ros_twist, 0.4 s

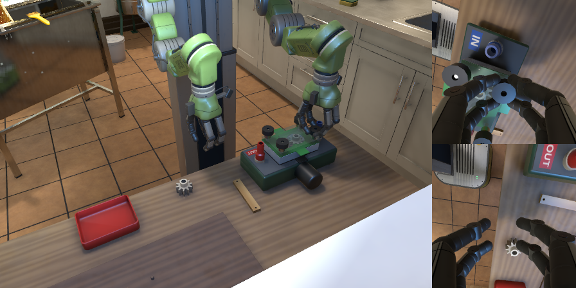R 396 -220 979, 0 0 -100, 98 18 0, 34, tips 18 -25 147, 18 25 146, -18 25 146, -18 -25 147. L 521 59 994, 0 0 -100, 95 32 0, 9, tips 19 12 146, 18 -13 146, -18 -12 145, -18 12 145. Base. Camera 1087 -517 1548, -71 34 -61, 45 89 -3

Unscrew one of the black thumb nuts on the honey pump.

right_twist: {linear: {x: 0.000, y: 0.000, z: 0.000}, angular: {x: 0.00, y: 0.00, z: 0.00}}
right_gripper: {position: 0.035}
right_thumb: {thumb_x: 0.000, thumb_y: 0.000, thumb_z: 0.000}
right_index: {index_x: 0.000, index_y: 0.000, index_z: 0.000}
right_middle: {middle_x: 0.000, middle_y: 0.000, middle_z: 0.000}
right_ring: {ring_x: 0.000, ring_y: 0.000, ring_z: 0.000}
left_twist: {linear: {x: 0.000, y: 0.000, z: 0.001}, angular: {x: -0.02, y: 0.00, z: 2.02}}
left_gripper: {position: 0.000}
left_thumb: {thumb_x: 0.000, thumb_y: -0.005, thumb_z: -0.004}
left_index: {index_x: 0.000, index_y: 0.007, index_z: -0.003}
left_middle: {middle_x: 0.000, middle_y: 0.006, middle_z: -0.004}
left_ring: {ring_x: 0.000, ring_y: -0.004, ring_z: -0.002}
cmd_vel: {linear: {x: 0.000, y: 0.000}, angular: {z: 0.000}}
